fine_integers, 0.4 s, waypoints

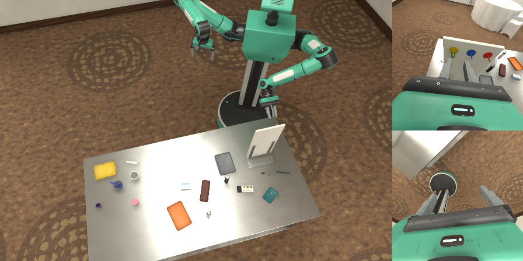R 429 -389 1413, 0 0 -100, 0 -100 0, 110. L 630 99 1189, 82 37 -43, 41 -91 -1, 30. Base. Camera 1627 -174 2642, -48 -11 -87, -20 98 -1
42882,-38885,141259,-31396,10,30,11000,63029,9875,118881,-24266,-5148,-15254,3043,0,0,0

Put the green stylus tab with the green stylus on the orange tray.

42847,-38887,141263,-31393,8,28,11000,63123,10812,117735,-23441,-5432,-16022,3043,-1,-7,2
